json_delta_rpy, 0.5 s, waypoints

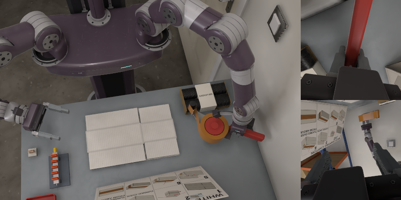R 298 -194 180, 37 92 -16, -93 38 2, 94. L 412 455 107, 8 12 -99, 85 -52 0, 26. Base. Camera 722 43 1205, -41 9 -91, 18 98 1

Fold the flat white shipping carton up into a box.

{"right": {"position": {"x": -0.4, "y": -0.2, "z": 0.0}, "rotation": {"roll": 0.0, "pitch": -0.1, "yaw": 0.0}}, "left": {"position": {"x": -80.2, "y": -16.3, "z": 6.2}, "rotation": {"roll": -0.4, "pitch": 0.5, "yaw": 38.0}, "grip": 0.00}, "base": {"forward": 0.1, "left": 0.0, "turn_left": 0.0}}
